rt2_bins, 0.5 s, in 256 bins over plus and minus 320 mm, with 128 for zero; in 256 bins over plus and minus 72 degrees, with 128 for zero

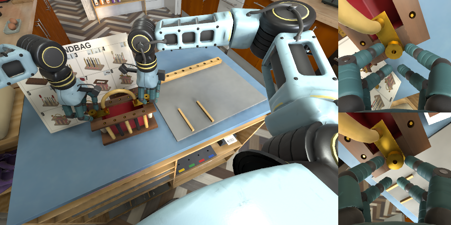R 468 -171 148, 0 1 -100, 75 -66 -1, 29, tips 19 -23 131, 19 23 131, -19 11 128, -19 -12 128. L 518 46 148, 0 0 -100, -79 61 0, 29, tips 19 22 131, 19 -23 131, -19 -11 128, -19 12 128. Base. Head -31 54. Camera 118 -38 560, 51 -30 -81, -51 -86 0

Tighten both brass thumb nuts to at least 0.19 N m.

0 135 127 128 128 128 219 186 128 129 128 128 128 128 128 129 129 128 126 129 121 128 128 128 129 232 186 128 127 128 128 129 128 128 127 129 128 130 129 128 128 128 128 128
